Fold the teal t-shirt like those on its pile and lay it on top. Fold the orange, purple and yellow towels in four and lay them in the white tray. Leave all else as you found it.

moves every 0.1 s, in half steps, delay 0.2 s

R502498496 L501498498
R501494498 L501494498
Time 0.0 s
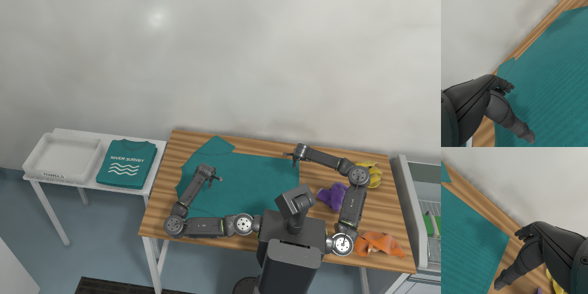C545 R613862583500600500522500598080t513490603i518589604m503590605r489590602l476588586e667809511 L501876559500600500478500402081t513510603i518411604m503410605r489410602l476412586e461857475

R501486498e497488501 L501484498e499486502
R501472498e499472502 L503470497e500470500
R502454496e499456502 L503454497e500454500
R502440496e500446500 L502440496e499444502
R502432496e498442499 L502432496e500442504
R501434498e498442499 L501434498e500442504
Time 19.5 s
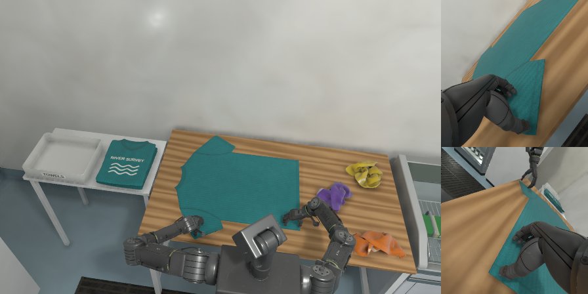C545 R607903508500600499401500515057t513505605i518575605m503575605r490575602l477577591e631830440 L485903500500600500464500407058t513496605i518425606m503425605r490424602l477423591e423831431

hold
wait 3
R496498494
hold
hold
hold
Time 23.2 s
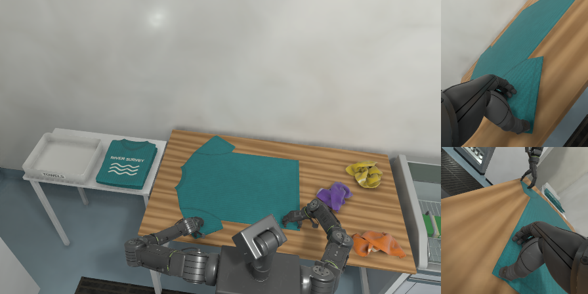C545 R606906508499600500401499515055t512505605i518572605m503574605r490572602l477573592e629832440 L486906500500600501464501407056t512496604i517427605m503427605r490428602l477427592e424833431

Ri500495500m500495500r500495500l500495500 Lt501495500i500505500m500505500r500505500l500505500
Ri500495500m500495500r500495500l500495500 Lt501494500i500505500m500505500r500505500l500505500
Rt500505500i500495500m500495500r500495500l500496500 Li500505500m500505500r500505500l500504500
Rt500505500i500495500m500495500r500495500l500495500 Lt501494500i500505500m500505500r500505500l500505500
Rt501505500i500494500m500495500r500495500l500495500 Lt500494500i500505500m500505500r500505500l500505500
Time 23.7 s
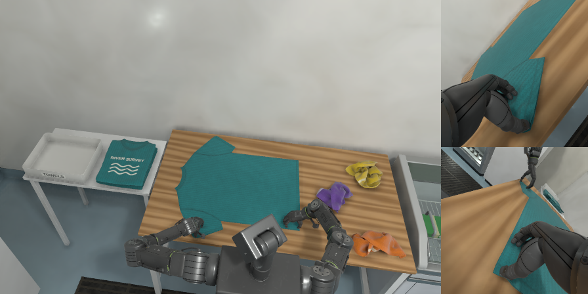C545 R607906508498600500401498515047t512506604i518565605m503568605r490565602l477566592e629832440 L486906500501600502464502407049t512494604i517432605m503432605r490435602l477434592e424833430

Rt501506500i500494500m500494500r500495500l500495500 Lt500494500i500506500m500505500r500505500l500505500
Ri500494500m500494500r500495500l500495500 Lt500494500i500506500m500505500r500505500l500505500
Rt501506500i500494500m500494500r500495500l500495500 Lt500494500i500506500m500505500r500505500l500505500
Rt500506500i500494500m500494500r500495500l500495500 Lt500494501i500506500m500505500r500505500l500505500
Rt500506500i500494499m500494499r500495500l500495500 Li500507500m500505500r500505500l500505500
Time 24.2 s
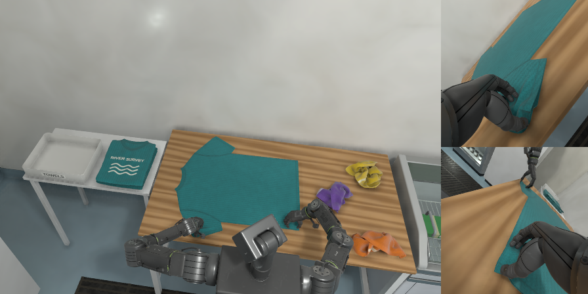C545 R606906508498600500401498515037t512509604i518557606m503562606r490558602l477559592e629832440 L486906500501600502464502407040t512490604i518438606m503438605r490442602l477441592e424833430

Rt500506500i500494499m500494499r500495500l500495500 Lt501494500i500507499m500505500r500505500l500505500
Rt501506500i500494500m500494499r500495500l500495500 Lt501493500i500508500m500505500r500505500l500505500
Rt501507500m500495500r500495500l500495500 Lt501492500i500508500m500505500r500505500l500505500
R495506496t501507500i500496500m500495500r500495500l500495500 Lt501492500m500506500r500505500l500505500
Rt500507500i500494499m500495500r500495500l500495500 Lt500492500i500509499m500506500r500505500l500505500
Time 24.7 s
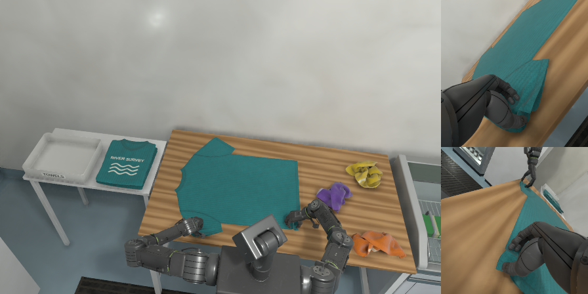C545 R606906508498600500401498515025t512514604i518549605m503554605r490550602l477552592e629832440 L486905500501600502464502407029t512486605i518445606m503445606r490450602l477448592e424833430

Rt500507500i500494499m500495500r500494500l500495500 Lt500492500i500510499m500506500r500505500l500505500
Rt500508500i500495499m500495500r500494500l500495500 Lt500492500i500509499m500506500r500506500l500505500
Rt501509500i500495499m500494500r500494500l500495500 Lt500492499i500509498m500506499r500506500l500505500
Rt501509499m500494499l500496500 Lt500491499i499508497m500506499l500504500
Rt501509499i500497499m500494499 Lt500491499m500506499
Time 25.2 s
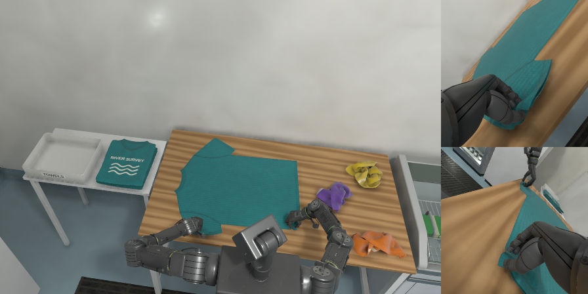C545 R606906508498600500401498515013t512520605i518542605m503549606r490542603l477544592e629832440 L486905500501600502464502407012t512478605i518454607m503453606r490457603l477456592e424833430

Rt501509499m500498499 Lm500505500
Rt501509498i499497499m500498499 Lt501499499i500503499m500505500
Rt502521493i498491496m501495497 Lt502486495i499505498m500503498
Rt504531486i498484492m501491496 Lt503474489i499512495m501506496
Rt505533484i498482491m501491496r500499499 Lt505465483i498516492m501508495
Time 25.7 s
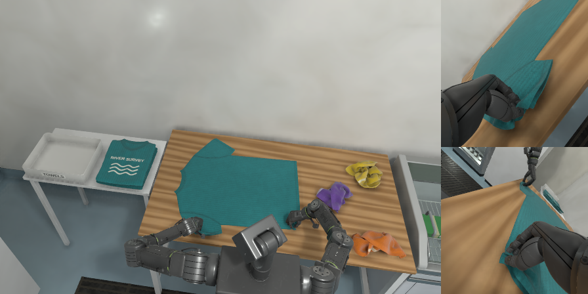C545 R606906508498600500401498515004t512526605i518541605m503545605r489539603l476540592e629832440 L486905500501600502464502407002t512473605i518459605m503459606r490461602l476460592e424833430

Rt505531484
Rt505531484i498481490 Li501518491
Rm500492496
Rt504531484
Lt504467483
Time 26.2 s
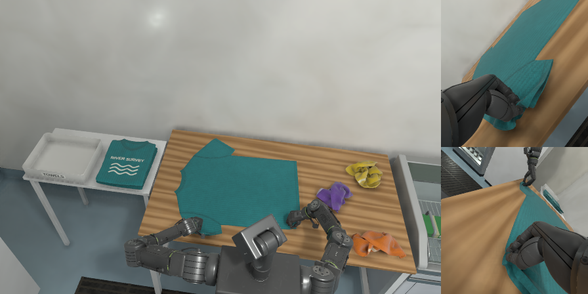C545 R606906508498600500401498515000t513530604i518540605m505542604r489539602l476540592e629832440 L485906500501600502464502407000t513470604i518458605m504459605r490461602l476460592e424833430

hold
R498504495m499491496
R500498494499500497500 L496504498m500509495
R500492494 L497498497
R501488492 L497494497497500501500
R501484492499500497500e518486492 L497488497i498520490
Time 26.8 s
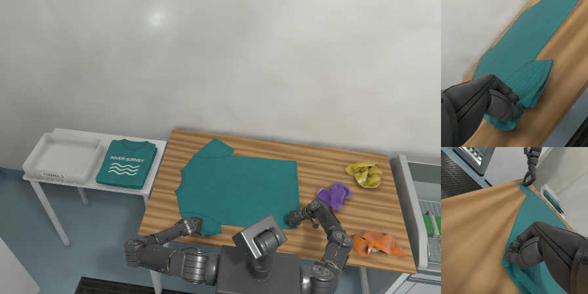C545 R606906508498600500401498515000t513530604i519541605m507541605r489538602l476540592e629832440 L485905500501600502464502407000t513469604i518457606m504459605r490461602l476460592e424833430

R502482490500500496500 L495484496497500501500
R500480489 L496484494
R498484480 L495488487
R495486470 L494490478
R494488463 L492492473
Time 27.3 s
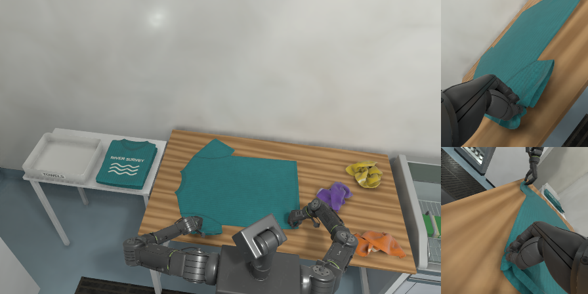C545 R607902506500600500401500515000t513530604i519541605m507541605r489538602l476540592e633829439 L485903500500600500464500407000t513468604i518457606m503459605r490461602l476460592e423831430

R494490458 L493492469
R492490458 L493494469
R492490458 L493494469
R492490458 L493494469
R494490458 L492494468
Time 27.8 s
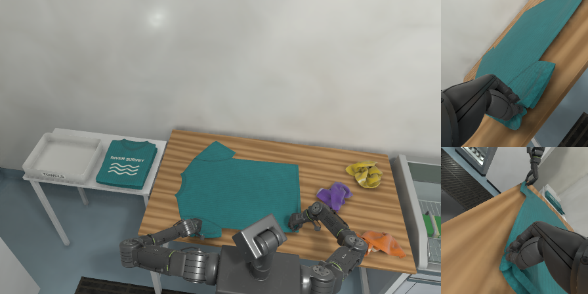C545 R606900499501600500401501515000t513530604i519541605m507541605r489538602l476540592e640828433 L485900494500600501464500407000t513468604i518457606m503459605r490461602l476460592e420829427

R494490458 L493492469
R494490458 L492492468
R494490458 L492492468
R493490460 L493494471
L494498478
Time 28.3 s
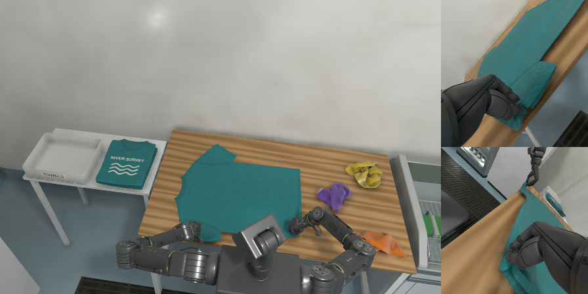C545 R606898491501600500401501515000t513530604i519541605m507541605r489538602l476540592e646826427 L484898488500600501464500407000t513468604i518457606m503459605r490461602l476460592e417826424

R495498485
hold
hold
R497500497
hold
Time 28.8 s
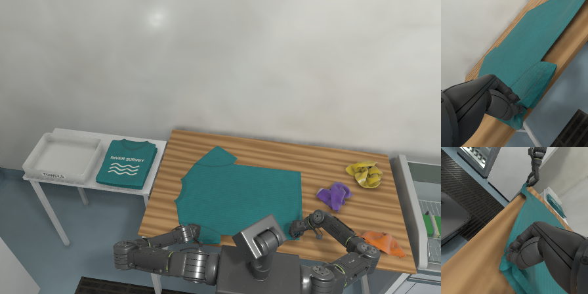C545 R605897487500600500401500515000t513530604i519541605m507541605r489538602l476540592e649825423 L483897485500600500464500407000t513468604i518457606m503459605r490461602l476460592e416824422

hold
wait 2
R495500487e509494489 L496502490
R493500475 L496502479
R492500466 L493502471
R491500464 L492502466
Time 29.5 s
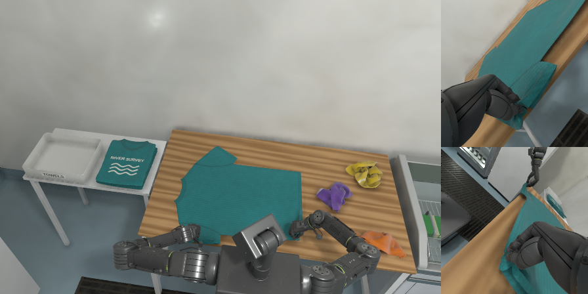C545 R605897487500600500401500515000t513530604i519541605m507541605r489538602l476540592e649825423 L483897484500600500464500407000t513468604i518457606m503459605r490461602l476460592e416824422

R492500462 L492502466
R490500461 L492504466
R491500464 L492504466
R489500463 L492504466
R491500464 L492504468
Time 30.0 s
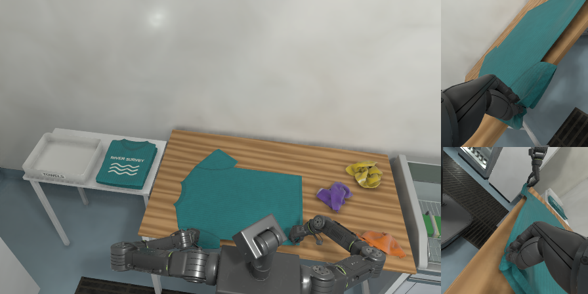C545 R604897480500600500401500515000t513530604i519541605m507541605r489538602l476540592e652823419 L482897478500600500464500407000t513468604i518457606m503459605r490461602l476460592e414821419

R491500464 L493500469498500499500
R494496478 L494490484
R496492494 L497478501497498501500
R498488506 L498468514497498501500
R497486512 L500464522496498500500
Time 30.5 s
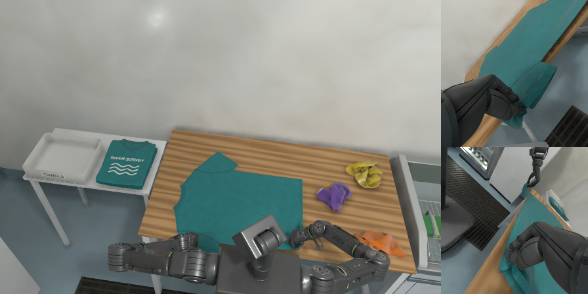C545 R603896474500600500401500515000t513530604i519541605m507541605r489538602l476540592e655822414 L481896473500600500464500407000t513468604i518457606m503459605r490461602l476460592e412818417

R499486513 L500462522496498500500
R498486514 L502462522495498502500
R500486515 L501464529495496502500
R499486519 L502464536495496502500e515516532
R500486520 L504464543495494502500e517518537
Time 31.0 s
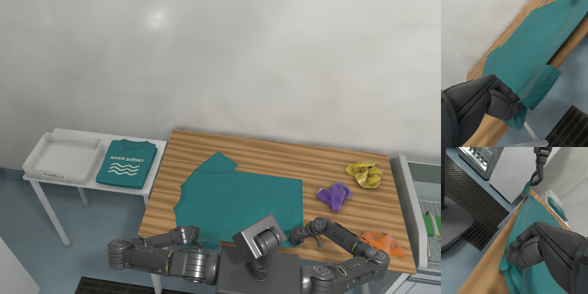C545 R603894476500600499401500515000t513530604i519541605m507541605r489538602l476540592e655821415 L482888477499600497466496406000t513468604i518457606m503459605r490461602l476460592e412816419

R500486522 L505464545495494502500
R500488522 L506466544495494502500
R500488522 L503466545496494500500
R500488522 L503472545496494500500
R502490522 L504476547496494500500
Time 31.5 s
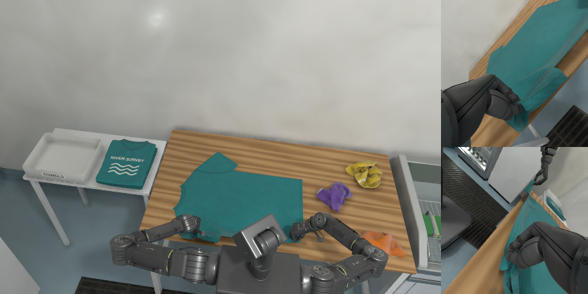C545 R604891481500600499401500515000t513530604i519541605m507541605r489538602l476540592e654821418 L483880486497600493470492405000t513468604i518457606m503459605r490461602l476460592e414816424

R501492524 L503482549495492502500
R500494526 L505484550495492502500
R500494526 L505484550495492502500
R501494524e495496513 L504484552493492501500
R501494529 L505488556493490501500
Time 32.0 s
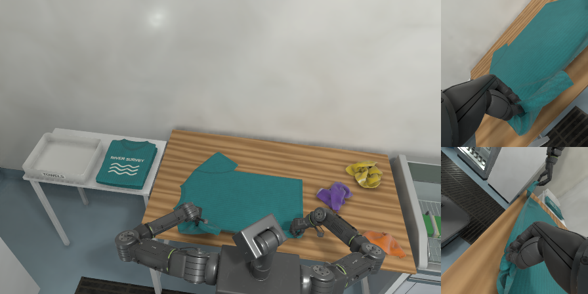C545 R605889486500600499401500515000t513530604i519541605m507541605r489538602l476540592e652821421 L485876496497599489475488404000t513468604i518457606m503459605r490461602l476460592e418820430

R503494534 L506490563493488501500
R502496536 L508494568493486501500
R503498534 L506494568493486501500e558514570
R501498524 L506496548
L500498526497494501500
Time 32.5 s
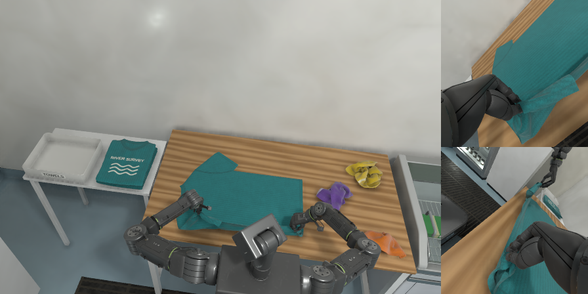C545 R606888493500600499401500515000t513530604i519541605m507541605r489538602l476540592e649821426 L487873508497599483482483403000t513468604i518457606m503459605r490461602l476460592e425824439

L499500508
hold
hold
hold
hold
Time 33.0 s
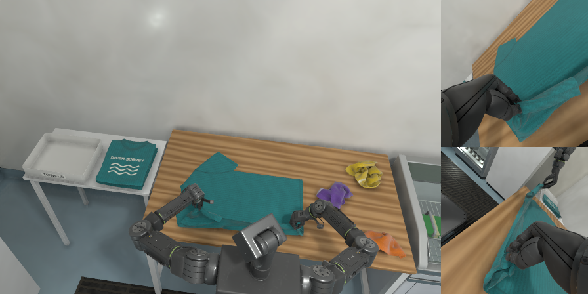C545 R606888496500600500401500515000t513530604i519541605m507541605r489538602l476540592e647821428 L487872513497598481486481403000t513468604i518457606m503459605r490461602l476460592e428825444

hold
R496502498
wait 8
R497500497
R499500493 L496502494 B502500500
R496500488 L496502490 B504500500
R495502485 L495504485 B506500500
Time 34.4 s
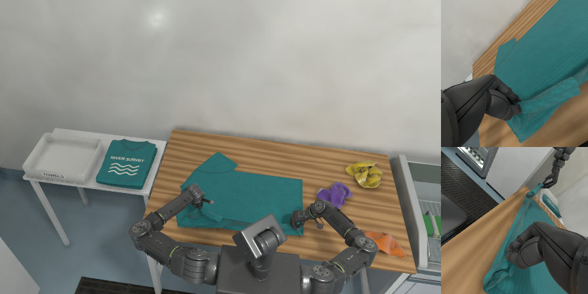C545 R606888496500600500401500515000t513530604i519541605m507541605r489538602l476540592e647821429 L487872513497598481486481403000t513468604i518457606m503459605r490461602l476460592e428825444

R494502482 L494504482 B507500500
R495500476 L493504475 B509500500
R493500471 L493502471 B511500500
R492500466 L492502466 B512500500
R491500464 L491502464 B513500499
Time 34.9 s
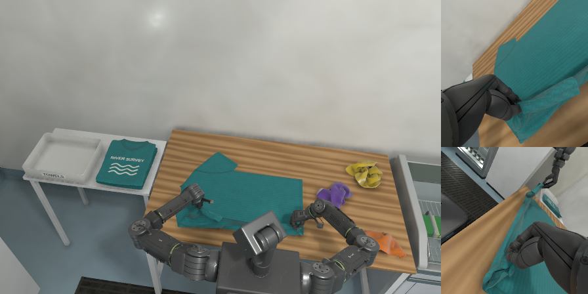C545 R606888496500600500401500515000t513530604i519541605m507541605r489538602l476540592e649821430 L487872514497598481486481403000t513468604i518457606m503459605r490461602l476460592e427824446

R490500461 L490502461498500499500 B514500499
R489500459500498500500 L489502459 B515500500
R490502457 L490502457 B515500500
R491502455 L489504454 B516500500
R491500455 L489502454 B516500500
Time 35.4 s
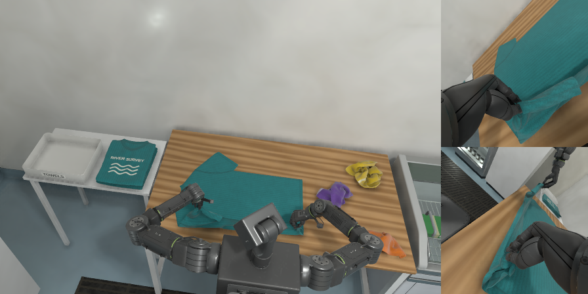C545 R606888497500600500401500515000t513530604i519541605m507541605r489538602l476540592e653820432 L487872514497598481486481403000t513468604i518457606m503459605r490461602l476460592e424822449

R491500455 L489502454 B516500500
R489500454 L489502454 B515500499
R491500455e519486465 L491502455500498500500 B515500499
R490500457 L490504457 B514500500
R490500461 L490504461 B514500500
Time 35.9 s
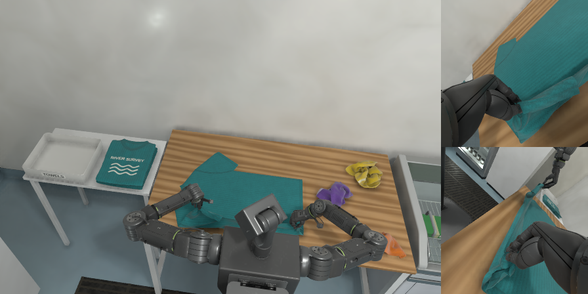C545 R606888496500600500401500514000t513530604i519541605m507541605r489538602l476540592e658819434 L487872513497598481486481403000t513468604i518457606m503459605r490461602l476460592e421819452

R489502465 L491504464 B512500500
R490502468 L492502468 B511500500
R493500471 L493502471 B509500500
R494500474 L491502475 B508500500
R493500480 L494504478 B506500500
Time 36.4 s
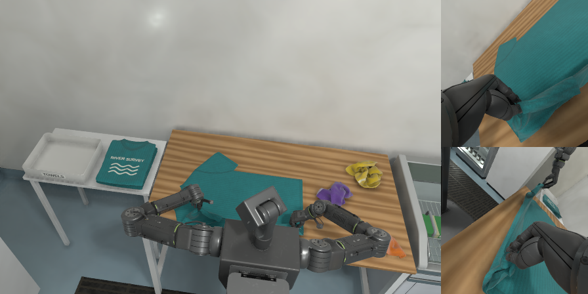C545 R605888496500600500401500514000t513530604i519541605m507541605r489538602l476540592e661817437 L487872513497598481487481403000t513468604i518457606m503459605r490461602l476460592e419816455

R494502484 L494504484 B504500500
hold
L496502494
hold
hold
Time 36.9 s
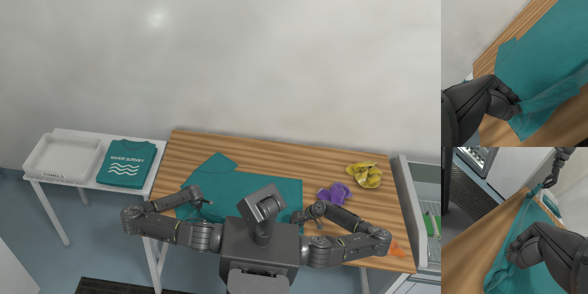C545 R605888495500600500401500514000t513530604i519541605m507541605r489538602l476540592e663817437 L487872512497598481487481403000t513468604i518457606m503459605r490461602l476460592e418814455

R496500498
hold
hold
hold
L494500498
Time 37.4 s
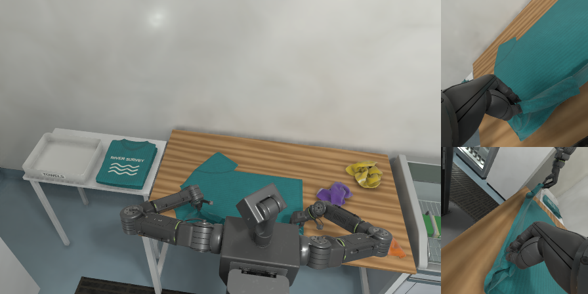C545 R605888495500600500401500514000t513530604i519541605m507541605r489538602l476540592e663817437 L487872512497598481487481403000t513468604i518457606m503459605r490461602l476460592e418814455

hold
R497500501 L497502503
R499502508 L501504518498498499500
R501502518 L502506536496496500500
R503504525 L505508550496496500500
R503504529 L506508554494496500500
